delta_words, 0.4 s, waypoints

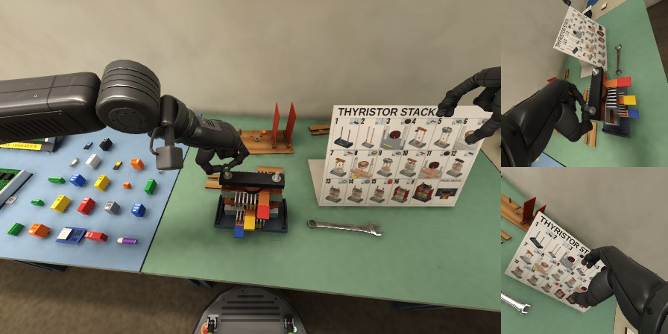R 404 248 303, 0 100 0, 0 0 100, 62, tips 15 8 124, 23 85 125, 6 85 126, -10 41 66, -21 39 59. L -54 341 264, 1 100 0, -89 1 -45, 5, tips 17 -33 106, 19 -60 108, 7 -45 63, -10 -43 56, -22 -42 51. Base. Head 0 48. Camera 564, 0 79 62, 100 0 0

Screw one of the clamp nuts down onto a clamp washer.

R right 0 tipaway 0 open 1t500500500r500500499l500500499 L down 6 ccw 1 close 5t500494497i501509495m500500500r500500500l500500500 B500500500 E501500
